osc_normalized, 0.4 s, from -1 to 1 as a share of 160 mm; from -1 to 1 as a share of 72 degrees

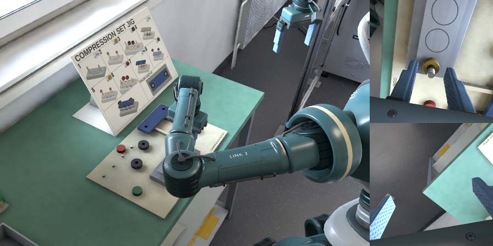R 416 17 326, 0 0 -100, 0 100 0, 110. L 383 384 80, -1 0 -100, 83 56 0, 38. Base. Camera -366 798 933, 65 -35 -67, -43 -90 5

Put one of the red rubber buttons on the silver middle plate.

[0.000, 0.000, 0.000, 0.000, 0.000, 0.000, -1.00, 0.164, -0.163, 0.179, 0.000, 0.000, 0.000, 0.25, 0.000, 0.000, 0.000]
